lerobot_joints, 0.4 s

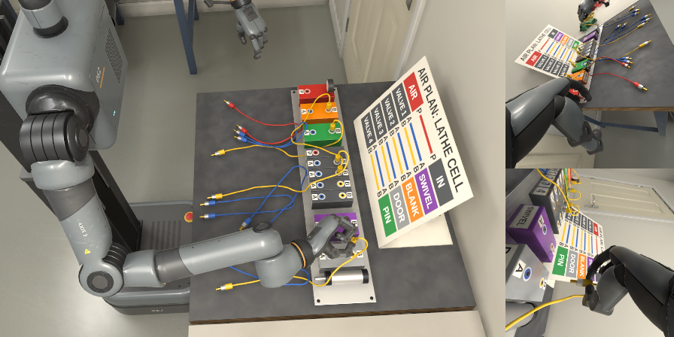R joints 3 35 -3 99 85 -25 -106, 660 -312 140, 89 -11 -45, 28 90 34, 2, tips 16 31 108, 25 54 110, 6 45 63, -14 43 56. L joints 29 104 -57 120 122 -29 -53, 440 354 124, 1 1 -100, -57 82 1, 39, tips 17 -8 116, 27 -84 117, 6 -44 75, -13 -40 66. Torso joints 723. Base. Camera 451 -737 1137, -2 54 -84, 100 -4 -5
{"right_j1.pos": 2.5, "right_j2.pos": 35.0, "right_j3.pos": -3.3, "right_j4.pos": 98.9, "right_j5.pos": 84.6, "right_j6.pos": -24.7, "right_j7.pos": -106.1, "right_grip.pos": 2, "right_thumb_x.pos": 16.4, "right_thumb_y.pos": 31.4, "right_thumb_z.pos": 107.9, "right_index_x.pos": 24.6, "right_index_y.pos": 54.2, "right_index_z.pos": 109.7, "right_middle_x.pos": 5.6, "right_middle_y.pos": 45.2, "right_middle_z.pos": 62.9, "right_ring_x.pos": -13.6, "right_ring_y.pos": 42.9, "right_ring_z.pos": 56.2, "left_j1.pos": 29.2, "left_j2.pos": 104.1, "left_j3.pos": -57.1, "left_j4.pos": 120.0, "left_j5.pos": 122.4, "left_j6.pos": -28.8, "left_j7.pos": -52.7, "left_grip.pos": 41, "left_thumb_x.pos": 16.9, "left_thumb_y.pos": -8.2, "left_thumb_z.pos": 115.7, "left_index_x.pos": 27.2, "left_index_y.pos": -84.1, "left_index_z.pos": 117.1, "left_middle_x.pos": 5.6, "left_middle_y.pos": -44.1, "left_middle_z.pos": 74.9, "left_ring_x.pos": -13.1, "left_ring_y.pos": -40.4, "left_ring_z.pos": 66.3, "t1.pos": 722.5, "forward.pos": 0.0, "left.pos": 0.0, "turn_left.pos": 0.0}

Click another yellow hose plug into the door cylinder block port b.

{"right_j1.pos": 3.8, "right_j2.pos": 32.6, "right_j3.pos": -3.0, "right_j4.pos": 94.0, "right_j5.pos": 89.9, "right_j6.pos": -25.5, "right_j7.pos": -114.5, "right_grip.pos": 0, "right_thumb_x.pos": 21.4, "right_thumb_y.pos": 48.4, "right_thumb_z.pos": 98.9, "right_index_x.pos": 23.6, "right_index_y.pos": 37.2, "right_index_z.pos": 96.7, "right_middle_x.pos": 5.6, "right_middle_y.pos": 45.2, "right_middle_z.pos": 62.8, "right_ring_x.pos": -13.5, "right_ring_y.pos": 43.0, "right_ring_z.pos": 56.1, "left_j1.pos": 29.2, "left_j2.pos": 104.0, "left_j3.pos": -57.1, "left_j4.pos": 120.0, "left_j5.pos": 122.3, "left_j6.pos": -28.9, "left_j7.pos": -52.7, "left_grip.pos": 42, "left_thumb_x.pos": 17.2, "left_thumb_y.pos": -7.8, "left_thumb_z.pos": 115.7, "left_index_x.pos": 27.4, "left_index_y.pos": -84.8, "left_index_z.pos": 117.0, "left_middle_x.pos": 5.6, "left_middle_y.pos": -44.2, "left_middle_z.pos": 74.8, "left_ring_x.pos": -13.5, "left_ring_y.pos": -40.4, "left_ring_z.pos": 66.4, "t1.pos": 722.5, "forward.pos": 0.0, "left.pos": 0.0, "turn_left.pos": 0.0}
